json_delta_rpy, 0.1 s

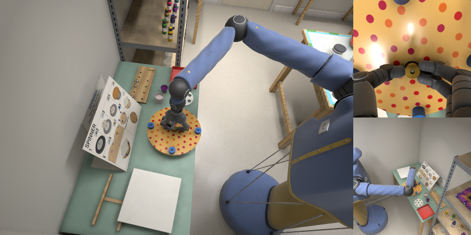R 757 7 63, 0 0 -100, 100 9 0, 23, tips 0 -24 157, 15 22 159, -15 22 159. Base. Camera 599 550 1114, 14 -50 -85, -93 -37 6

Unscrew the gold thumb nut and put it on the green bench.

{"arm": {"rotation": {"roll": 0.0, "pitch": 0.0, "yaw": 1.3}, "grip": 0.03, "thumb": {"thumb_x": 0.0, "thumb_y": 1.6, "thumb_z": -0.5}, "index": {"index_x": 0.0, "index_y": -1.2, "index_z": -0.7}}}
